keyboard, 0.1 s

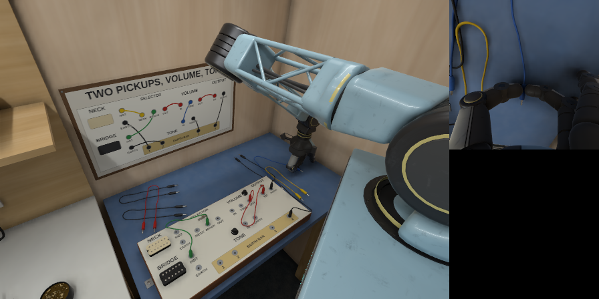R 343 712 843, 0 100 1, 69 -1 73, 3, tips 0 -15 157, 30 107 170, 0 11 159, -30 109 169. Base. Camera 724, 1 59 81, 100 -2 0

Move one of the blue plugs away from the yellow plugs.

> r6 x3 thumb 0 0 1 index 0 -3 2
